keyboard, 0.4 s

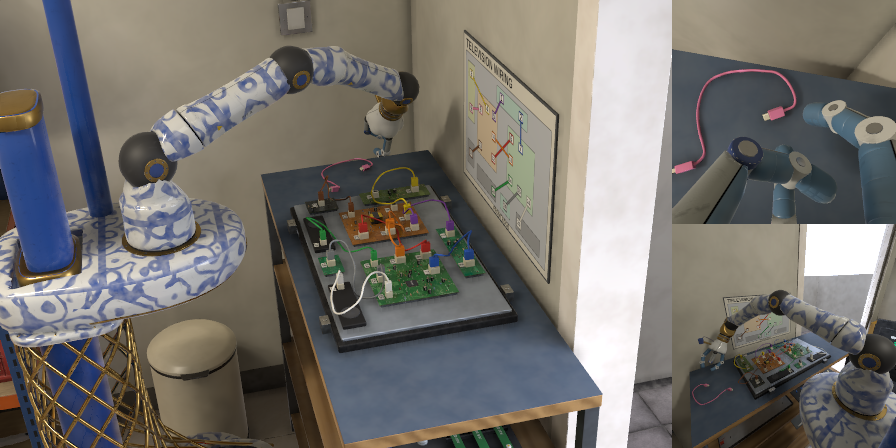R 32 959 2132, -27 76 59, 94 35 -2, 38, tips 0 28 103, 23 13 147, -23 13 146. Base. Camera 1053, -3 49 87, 100 6 0

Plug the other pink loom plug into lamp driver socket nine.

> a1 f9 s7 k11 e21 j23 x1
